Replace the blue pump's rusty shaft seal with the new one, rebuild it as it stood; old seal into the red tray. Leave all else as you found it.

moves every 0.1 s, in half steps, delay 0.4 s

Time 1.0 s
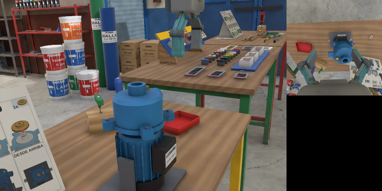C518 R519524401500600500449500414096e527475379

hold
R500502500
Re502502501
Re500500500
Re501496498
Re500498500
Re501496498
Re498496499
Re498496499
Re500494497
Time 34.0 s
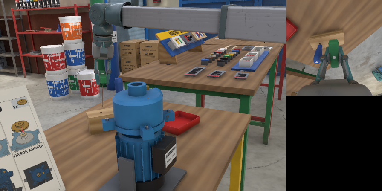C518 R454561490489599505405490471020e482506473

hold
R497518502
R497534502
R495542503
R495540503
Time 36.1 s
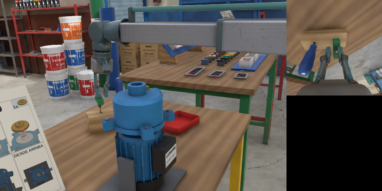C518 R452573492488599505407491465020e480517475

R492528507507500500500
R491536508511502498500
R490548511511502498500
R491558512511502496500
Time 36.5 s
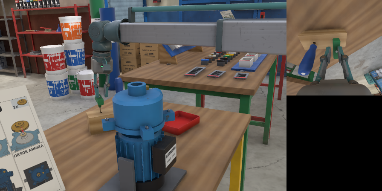C518 R452573492488599506407491464020e480518475

R495566515511502496500
R496572516
R494512506499500498500
R494512506499500498500
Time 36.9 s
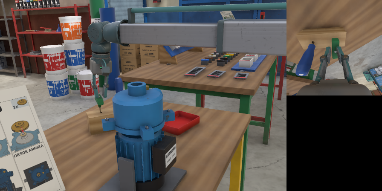C518 R450574492486598511407491464021e478519473

hold
hold
R497512506
hold
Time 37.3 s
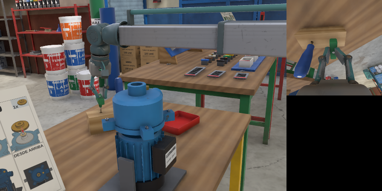C518 R450574492487598512407492465027e478519472

R499512505
R499510505
R498510504
R499508503
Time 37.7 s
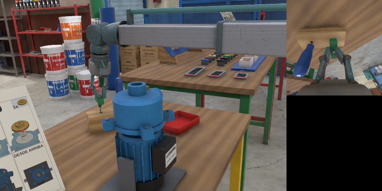C518 R450574492487598512407492465024e478519472

R499508503502500499504
R501506502
R501506502500500500506
R500504500500500500508
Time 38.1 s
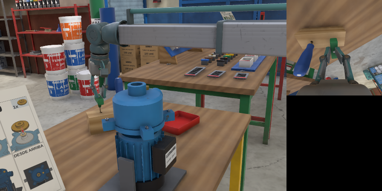C518 R450574492487598513407492464022e478518471

R500502500500500500490
hold
hold
hold
